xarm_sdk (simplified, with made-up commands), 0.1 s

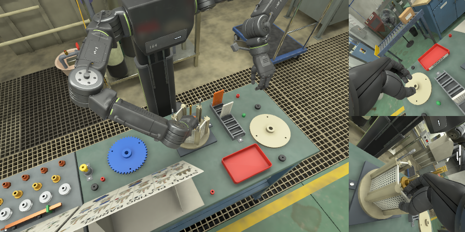R 481 -79 122, 9 27 -96, -81 58 9, 12, tips 13 26 104, 20 51 106, 5 51 105, -8 35 52, -18 33 47. L 482 202 243, 0 0 -100, -100 5 0, 17, tips 13 -24 105, 19 -54 106, 6 -54 105, -8 -34 55, -18 -33 50. Base. Camera 837 -281 824, -53 21 -82, 44 90 -6
right.set_servo_cartesian([480.9, -79.3, 122.1, 174.6, 15.7, -127.4])
right.set_gripper_position(128)
right.move_thumb(12.5, 26.4, 104.3)
right.move_index(20.1, 50.8, 105.9)
right.move_middle(5.3, 51.4, 105.1)
right.move_ring(-7.9, 34.8, 51.8)
right.move_little(-17.9, 33.3, 47.1)
left.set_servo_cartesian([482.2, 202.4, 242.7, 179.8, -0.2, -92.7])
left.set_gripper_position(181)
left.move_thumb(12.8, -24.4, 104.8)
left.move_index(19.5, -54.3, 105.7)
left.move_middle(5.5, -54.1, 105.1)
left.move_ring(-7.9, -33.9, 55.4)
left.move_little(-18.2, -33.1, 49.9)
base.move(0.0, 0.0, 0.0)

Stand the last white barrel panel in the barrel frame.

right.set_servo_cartesian([480.3, -79.7, 127.5, 174.6, 15.7, -127.4])
right.set_gripper_position(135)
right.move_thumb(12.6, 26.4, 104.3)
right.move_index(20.2, 52.8, 106.0)
right.move_middle(5.3, 51.9, 105.1)
right.move_ring(-7.9, 34.9, 52.9)
right.move_little(-17.9, 32.3, 49.1)
left.set_servo_cartesian([480.0, 199.5, 238.9, 179.8, -0.2, -92.7])
left.set_gripper_position(184)
left.move_thumb(13.1, -24.8, 104.8)
left.move_index(19.5, -54.4, 105.8)
left.move_middle(5.5, -54.6, 105.9)
left.move_ring(-7.9, -33.9, 55.5)
left.move_little(-18.1, -33.1, 49.9)
base.move(0.1, 0.2, 0.0)
